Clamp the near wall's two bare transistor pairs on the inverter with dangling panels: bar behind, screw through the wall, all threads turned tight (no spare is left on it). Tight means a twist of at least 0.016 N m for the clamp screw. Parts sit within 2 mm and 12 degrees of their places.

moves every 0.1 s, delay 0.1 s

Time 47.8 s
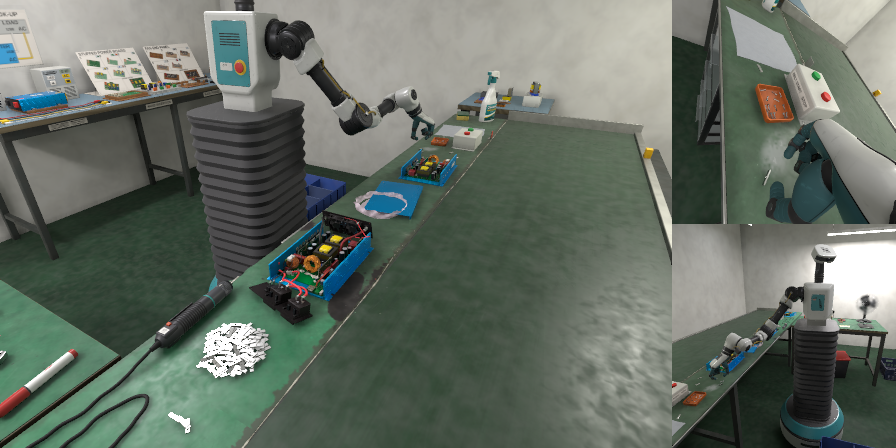C528 R595625678500600500592500539025t518520615i516577619m506543574r490540566l478539560e517585610

Rt499480501i501514499
Rt497491499i500506498
Rt497496499i500504499
hold
hold
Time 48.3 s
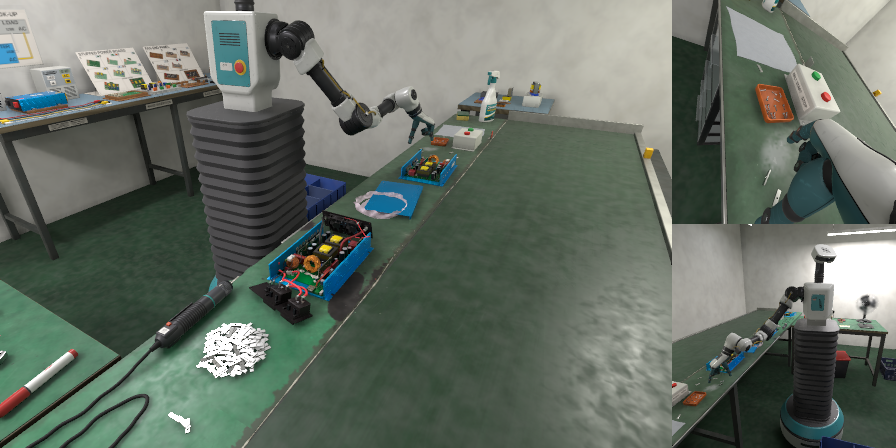C528 R595625678500600500592500539071t515489623i515605624m506543574r490540566l478539560e517585610

hold
Rt500515502i500491502
Rt500517502i500488502
Rt500515501i500487501
Rt500510500i500489500
Rt500511500i500489500
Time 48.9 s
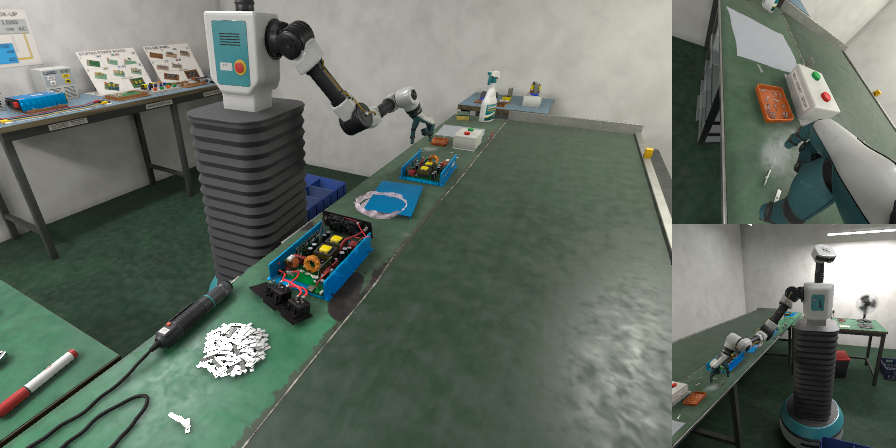C528 R595625678500600500592500539050t515504625i515593626m506543574r490540566l478539560e517585610

Rt500513500i500489500
Rt500511500i500489500
Rt500509500i499489500
Rt500508500i499487500
Rt500510500i500487500
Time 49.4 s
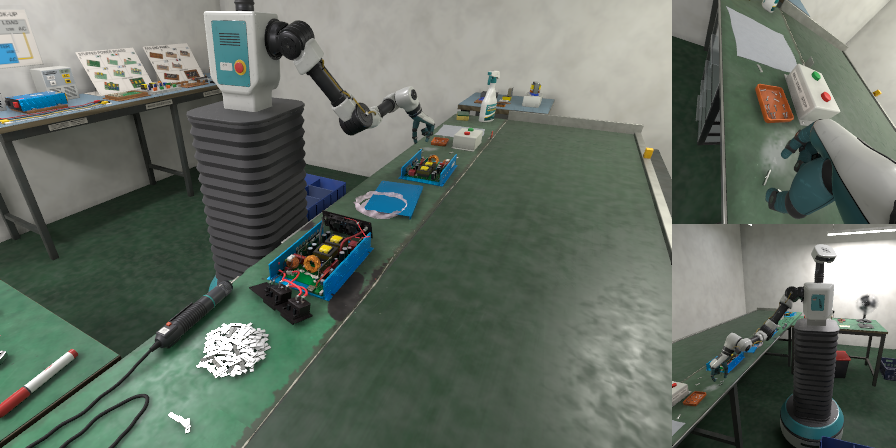C528 R595625678500600500592500539024t515520625i515575626m506543574r490540566l478539560e517585610

Rt500501499i500496499
Rt500507498i501492498m500500498r500500499l501500498
Rt500502500i500498500m500500501r500500501l501500500
Rt501504499i501495499m500500499r500500499l501500500
Rt501505499i501495499m500500497r500500497l500500498
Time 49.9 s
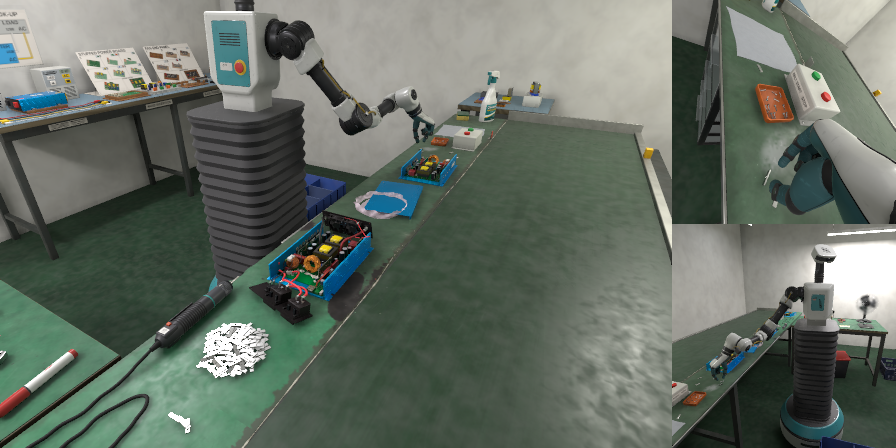C528 R595625678500600500592500539008t515530624i515562625m506543573r490540565l479539559e517585610

Rt500500501i500500501m500500501r500500501l500500501
Rt500499501i500501501m500500502r500500501l500500501
Rt499499501i499502501r500500502
R499500500t500501500
R500505500
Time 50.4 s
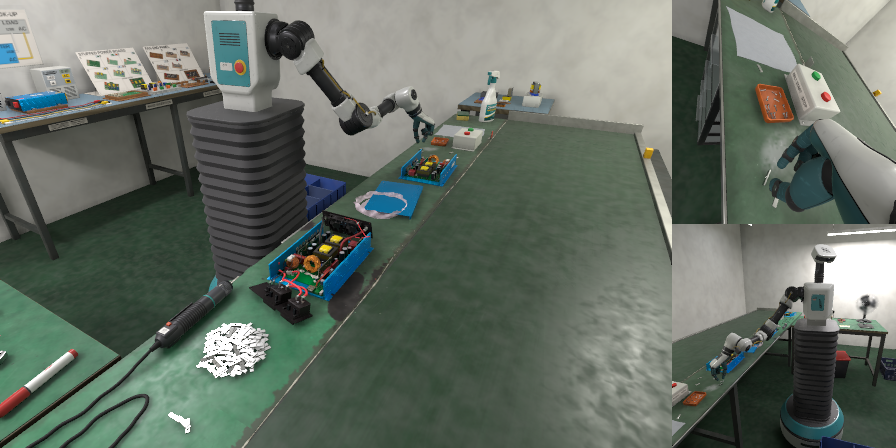C528 R595625678500600500592500539006t515531624i516560625m507543574r490540566l479539559e517585610

R500510500500501500500
R500512500500502500500
R500510500
R500507500
R499503500
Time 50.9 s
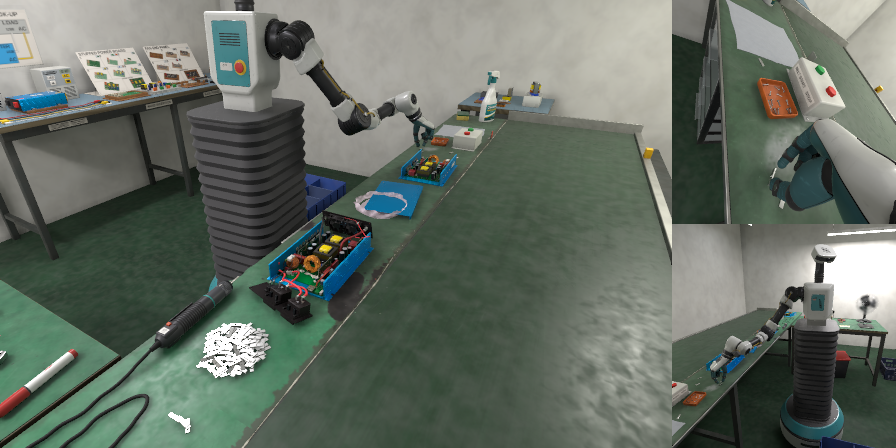C528 R595630679500600500593500537006t515532624i515561626m507543574r490540566l479539560e516586612

R499501499
R499500499
hold
hold
hold
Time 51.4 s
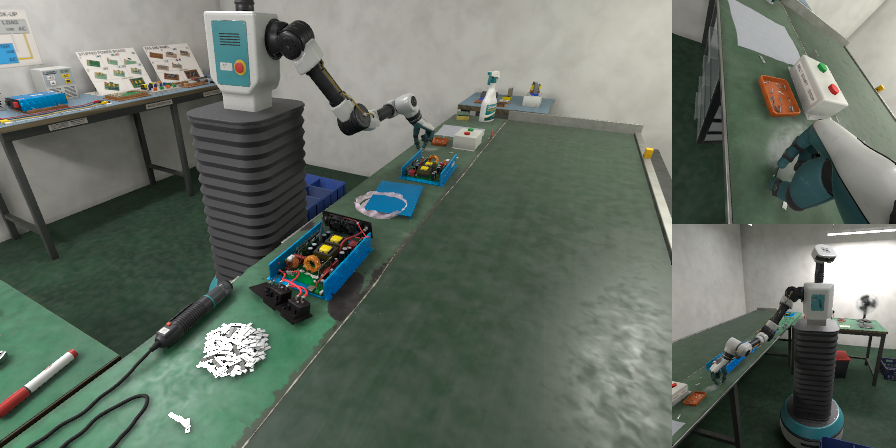C528 R596632679500600500593500537006t515532624i515561626m507543574r490540566l479539560e515586612

hold
R498498500500501499500
hold
hold
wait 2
Rt500505500i501494500
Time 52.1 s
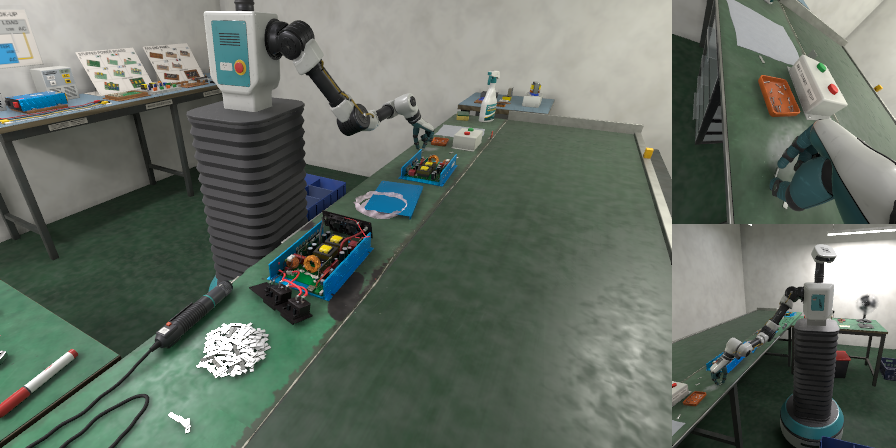C528 R595632679501600500593499536006t515532624i515561626m507543574r490540566l479539560e515586612

hold
Rt500505500i501493500
Rt500505500i501494499
Rt500503499m500500499r500500499
Rt500504498i500495498m500500497r500500497l500500498
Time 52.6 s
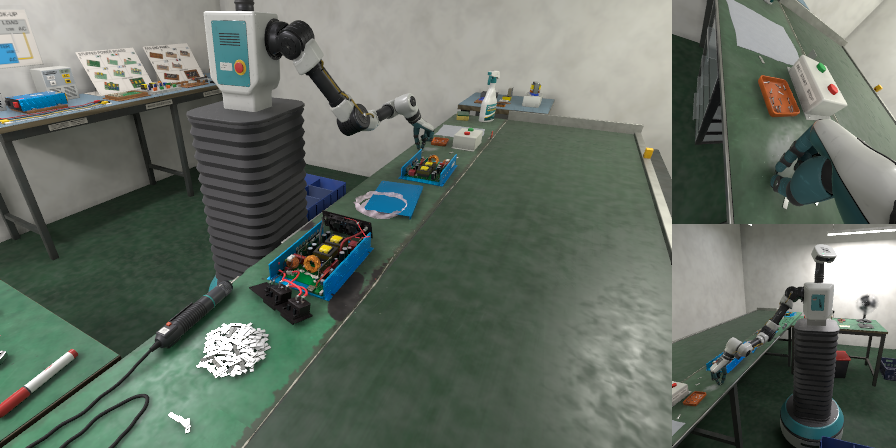C528 R595632679501600500593499536000t515536625i516555626m507543574r490540566l479539560e515586612

hold
Ri501496498m500500497r500500497l501500497
Rm500500497l501501498
hold
Rr500501498l500501499
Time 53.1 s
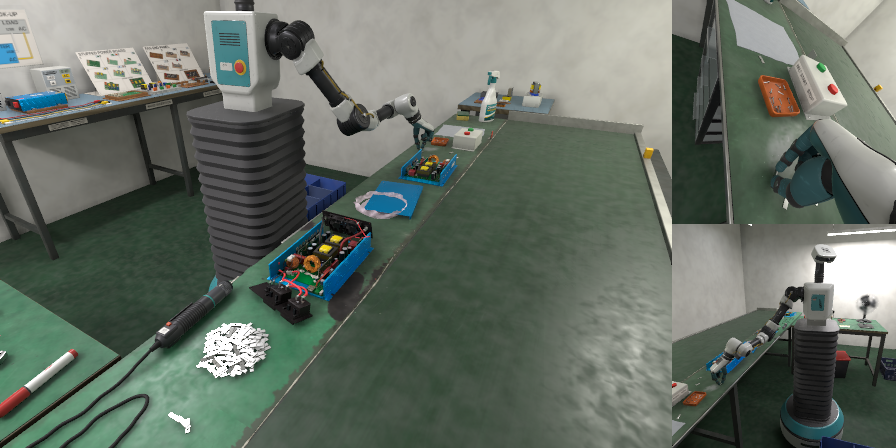C528 R595632679501600500593499536000t515535624i516555626m507544570r490540562l479539556e515586612

hold
hold
R499493500
R499488500
R499485500
R498486499
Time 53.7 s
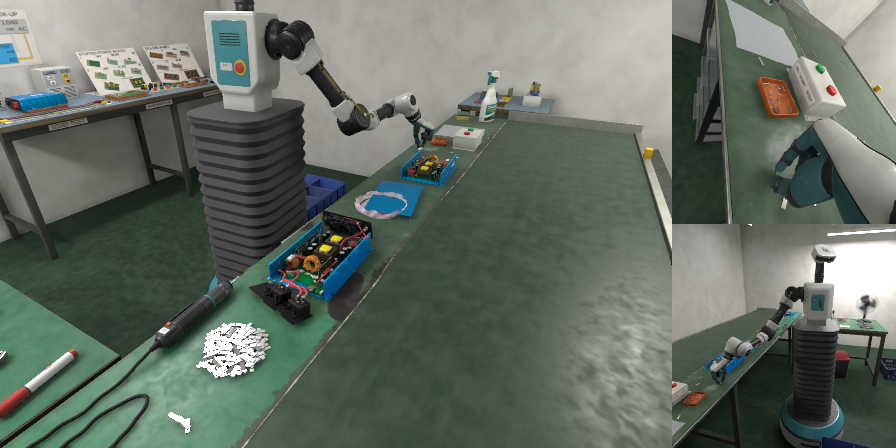C528 R595630679501600500593499536000t515535624i517555626m507543569r490541561l479540555e515586612

R498486500
R499487500
R499490500
hold
hold
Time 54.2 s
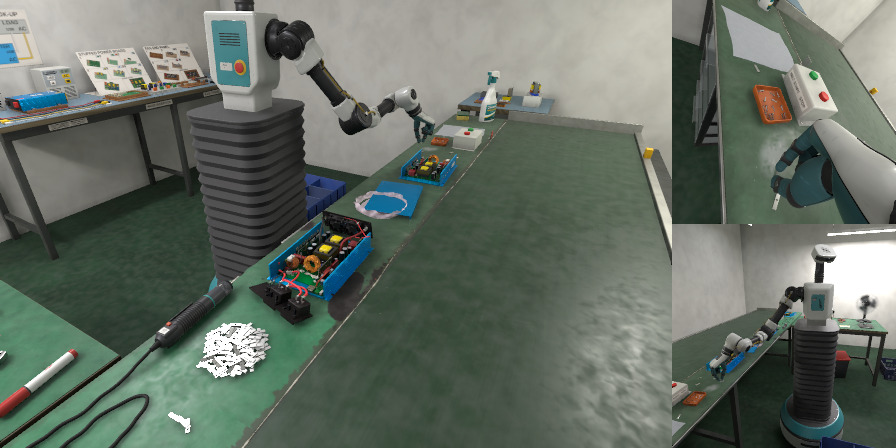C528 R595624679501600500593499536000t515535624i517555626m507543569r490541561l479540555e517585611

hold
R505484498499507501500
R510471496498514502500
R512462496498518502500
R510464496499519502500
